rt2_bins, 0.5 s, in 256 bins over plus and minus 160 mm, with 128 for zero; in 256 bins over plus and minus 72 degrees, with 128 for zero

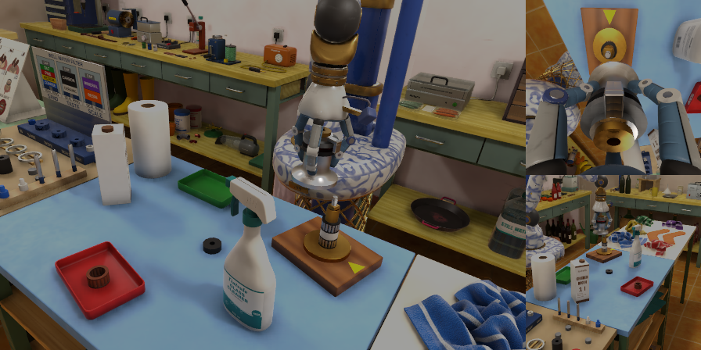R 427 167 202, 0 0 -100, 71 -71 0, 46, tips 0 -31 146, 28 16 146, -26 15 146. Base. Camera 1020 428 502, -75 -48 -47, -56 82 6

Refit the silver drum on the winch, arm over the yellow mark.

0 130 163 115 128 128 128 199 128 128 128 128 128 128 128 128 128 128 128 128
